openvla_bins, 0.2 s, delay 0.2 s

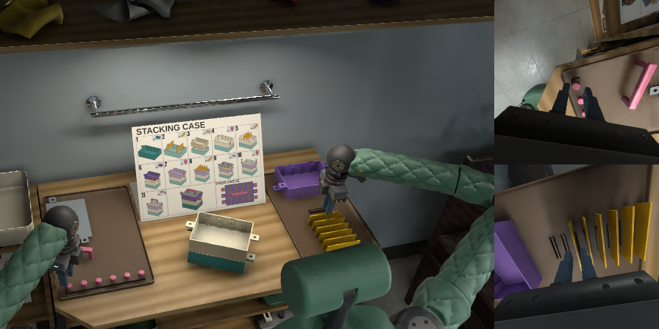R 258 139 2054, -11 76 64, 33 63 -70, 16. L -490 306 1736, -11 77 63, 16 -61 77, 27. Camera 1455, 11 -76 -64

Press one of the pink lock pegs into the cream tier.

128 128 128 128 128 128 37 128 128 128 128 128 128 61
